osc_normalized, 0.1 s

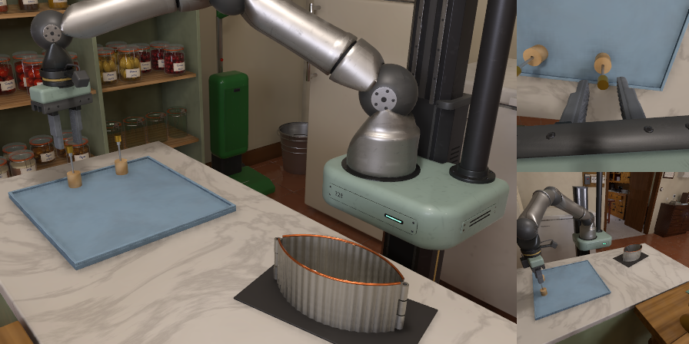R 546 -423 113, 0 0 -100, 98 21 0, 33. Camera 908 623 484, -59 -70 -39, -77 64 1

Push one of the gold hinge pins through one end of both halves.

[0.003, 0.001, -0.025, 0.000, 0.000, 0.000, 0.40]
